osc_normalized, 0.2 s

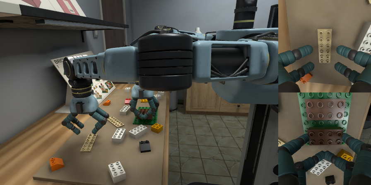R 397 77 848, -2 0 -100, -100 -5 2, 56, tips 19 -34 130, 19 38 131, -19 5 124, -19 -4 123. L 560 233 853, 0 0 -100, -99 -17 0, 38, tips 19 27 111, 19 -27 112, -19 -27 112, -19 27 112. Base. Camera 285 691 1157, 19 -93 -32, -98 -19 -4

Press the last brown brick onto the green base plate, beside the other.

[0.001, -0.004, -0.004, 0.000, 0.000, 0.000, 0.27, 0.000, 0.000, 0.000, 0.000, 0.000, 0.000, 0.000, 0.000, 0.000, 0.000, 0.000, 0.000, 0.000, 0.000, 0.000, 0.000, 0.000, 0.000, 0.33, 0.000, 0.000, 0.000, 0.000, 0.000, 0.000, 0.000, 0.000, 0.000, 0.000, 0.000, 0.000, 0.000, 0.000, 0.000]
